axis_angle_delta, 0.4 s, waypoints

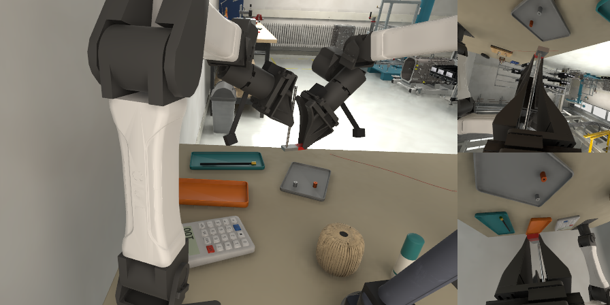R 405 -49 115, -10 70 -71, -99 -15 0, 19. L 393 11 179, 13 -87 -47, 99 17 -3, 24. Camera -204 250 425, 87 -16 -47, -16 -99 3

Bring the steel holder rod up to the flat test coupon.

right position: 0.3 -0.1 -0.2; rotation: -0.57 -0.81 -0.13 1.2; gripper: 0.9
left position: -0.3 0.2 0.3; rotation: -0.25 -0.59 0.77 0.3; gripper: 2.8
